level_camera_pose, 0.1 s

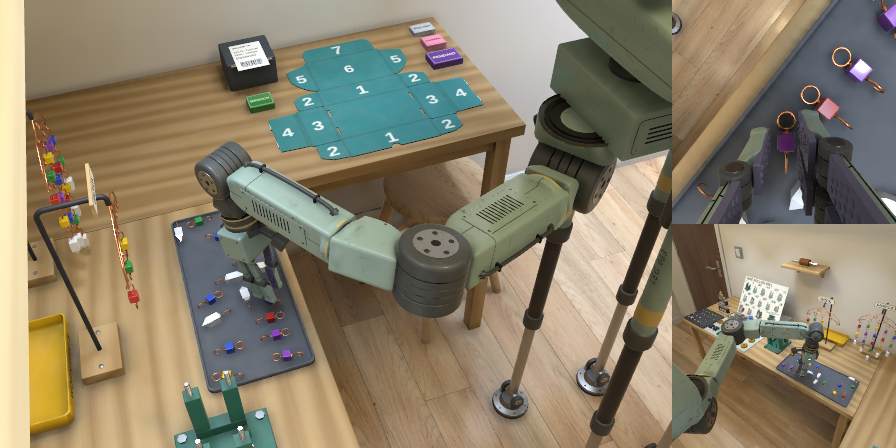R -157 935 791, 17 98 -11, -55 0 -84, 19. Base. Camera 983, -3 71 71, 100 4 0
R461734448517598489445500416019 B500500500

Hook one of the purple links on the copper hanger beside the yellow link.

R461736447517598488445499416019
